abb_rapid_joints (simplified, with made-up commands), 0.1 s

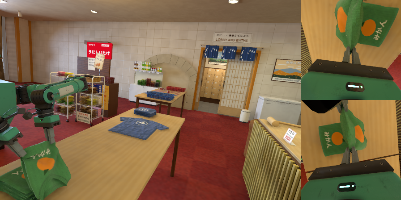R joints 90 37 -78 98 -84 75 -36, 632 -82 207, 16 42 -89, 98 7 21, 7. L joints 109 23 -100 95 95 -83 -14, 620 51 204, 21 2 -98, -97 -7 -21, 7. Torso joints 552. Base. Camera 1313 -428 593, -39 90 -20, 91 41 10
T_ROB_R: MoveAbsJ [90.2,37.1,-77.9,97.8,-84.2,75.4,-36.2], v10, fine, tool0;
T_ROB_R: g_MoveTo 7.1;
T_ROB_L: MoveAbsJ [108.7,23.1,-99.9,95.4,94.7,-83.1,-14.4], v10, fine, tool0;
T_ROB_L: g_MoveTo 7.3;
Set_torso [552.0];
Set_base [0.0,0.0,0.0];

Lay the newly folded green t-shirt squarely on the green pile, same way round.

T_ROB_R: MoveAbsJ [89.2,39.1,-78.2,102.4,-86.9,73.2,-34.1], v200, fine, tool0;
T_ROB_R: g_MoveTo 7.6;
T_ROB_L: MoveAbsJ [108.7,23.7,-100.5,99.5,92.1,-81.9,-10.7], v200, fine, tool0;
T_ROB_L: g_MoveTo 7.9;
Set_base [0.0,0.1,0.0];
